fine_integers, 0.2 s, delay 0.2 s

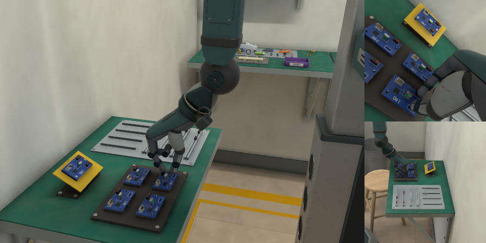R 38 -446 32, 1 5 -100, -8 -100 -5, 3, tips 15 33 125, 16 56 124, 7 44 74. Base. Camera 649 -260 427, -88 -22 -41, -24 97 0
3789,-44633,3160,-30898,1316,-70,254,1493,3257,12470,1623,5646,12358,653,4377,7409,0,0,0

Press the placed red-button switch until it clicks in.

4009,-44209,2331,-30673,1306,-43,801,1486,3272,12466,1421,6804,12762,648,4375,7349,15,0,3
